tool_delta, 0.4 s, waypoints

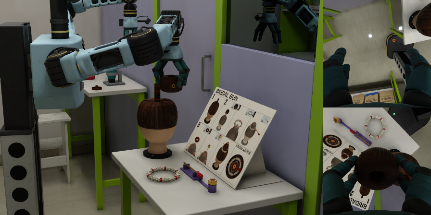R 33 330 1660, 0 100 -1, -88 0 48, 67, tips 19 -42 131, 19 41 131, -19 43 131, -19 -44 131. L -139 255 2090, 0 100 0, 14 0 -99, 112, tips 19 66 131, 19 -66 131, -19 -66 131, -19 66 131. Base. Camera 665, 0 25 97, 100 0 0

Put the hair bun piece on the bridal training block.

R388620492499499476485t500512500i500477497m500475497r500527497 L500500500500500500500 B500500500
